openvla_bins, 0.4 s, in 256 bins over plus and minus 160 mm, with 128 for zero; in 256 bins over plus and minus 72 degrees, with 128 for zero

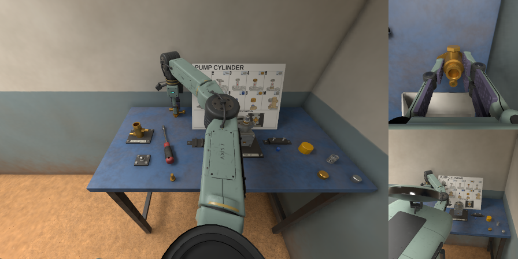R -101 -114 783, 0 73 69, 0 -69 73, 30. Base. Camera 494, 0 -73 -69

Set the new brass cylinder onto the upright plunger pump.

132 120 79 141 139 144 44 128 128 128
